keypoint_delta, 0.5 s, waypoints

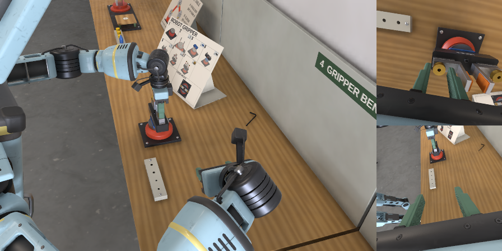R 63 569 550, -23 58 78, 96 -1 29, 60. L -98 786 1056, 0 100 0, -19 0 98, 32. Base. Camera 938, 0 63 78, 100 -1 0

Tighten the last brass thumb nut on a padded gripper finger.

R500500500 L501424500486501496511501504 B500500500
